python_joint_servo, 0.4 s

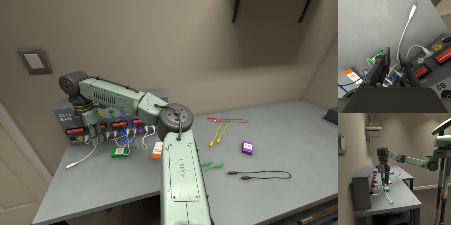R joints -11 103 -81 77 102 -101 -73, 594 450 106, -1 0 -100, 30 95 0, 23. Torso joints 566. Base. Camera 242 24 518, 82 23 -53, 27 -96 0
arm.servo_j([-0.185, 1.806, -1.416, 1.347, 1.783, -1.767, -1.266])
arm.gripper.move(0.023)
torso.move(0.566)
base.move(0.000, 0.000, 0.000)

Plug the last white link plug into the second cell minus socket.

arm.servo_j([-0.346, 1.816, -1.435, 1.257, 1.825, -1.730, -0.935])
